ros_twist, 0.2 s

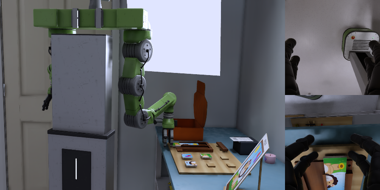R 361 -319 37, 0 0 -100, 97 25 0, 64, tips 18 -40 147, 18 40 147, -18 39 147, -18 -37 147. L 355 394 187, 0 0 -100, 0 -100 0, 126, tips 18 74 147, 18 -74 147, -18 -74 147, -18 74 147. Base. Camera -1335 -558 560, 96 22 -14, 23 -97 3

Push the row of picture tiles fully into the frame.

right_twist: {linear: {x: -0.078, y: 0.002, z: 0.002}, angular: {x: 0.01, y: 0.01, z: -0.36}}
right_gripper: {position: 0.062}
right_thumb: {thumb_x: 0.000, thumb_y: 0.000, thumb_z: 0.000}
right_index: {index_x: 0.000, index_y: 0.000, index_z: 0.000}
right_middle: {middle_x: 0.000, middle_y: 0.000, middle_z: 0.000}
right_ring: {ring_x: 0.000, ring_y: 0.000, ring_z: 0.000}
left_twist: {linear: {x: 0.000, y: 0.000, z: 0.000}, angular: {x: 0.00, y: 0.00, z: 0.00}}
left_gripper: {position: 0.126}
left_thumb: {thumb_x: 0.000, thumb_y: 0.000, thumb_z: 0.000}
left_index: {index_x: 0.000, index_y: 0.000, index_z: 0.000}
left_middle: {middle_x: 0.000, middle_y: 0.000, middle_z: 0.000}
left_ring: {ring_x: 0.000, ring_y: 0.000, ring_z: 0.000}
cmd_vel: {linear: {x: 0.000, y: 0.000}, angular: {z: 0.00}}
